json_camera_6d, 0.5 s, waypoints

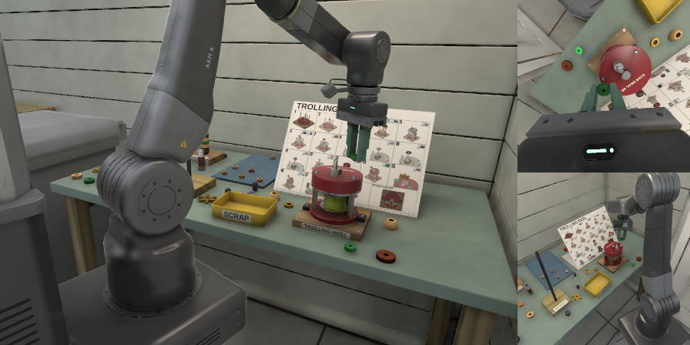R 222 -42 809, -2 94 33, -45 -30 84, 23. Base. Camera 417, 2 -94 -33
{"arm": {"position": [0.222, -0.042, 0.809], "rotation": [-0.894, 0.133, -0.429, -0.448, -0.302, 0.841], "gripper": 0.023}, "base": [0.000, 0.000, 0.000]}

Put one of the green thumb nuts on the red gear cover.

{"arm": {"position": [0.221, -0.003, 0.823], "rotation": [-0.890, 0.136, -0.435, -0.456, -0.300, 0.838], "gripper": 0.000}, "base": [0.000, 0.000, 0.000]}
